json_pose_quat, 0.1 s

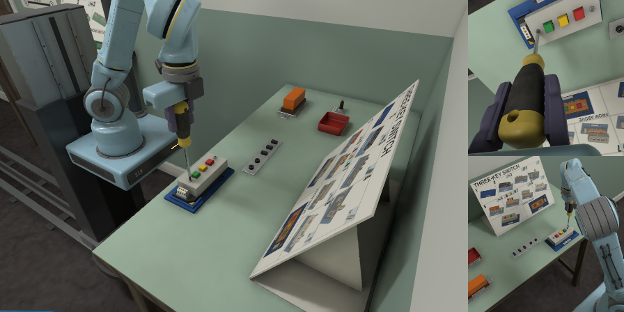R 483 -104 207, 0 0 -100, 18 98 0, 32. Camera 856 -500 513, -44 67 -61, 84 54 -2
{"arm": {"position": [0.483, -0.104, 0.207], "rotation": [0.002, -0.091, -0.996, 0.001], "gripper": 0.032}}

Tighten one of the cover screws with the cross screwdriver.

{"arm": {"position": [0.485, -0.104, 0.203], "rotation": [0.002, -0.140, -0.990, 0.002], "gripper": 0.000}}
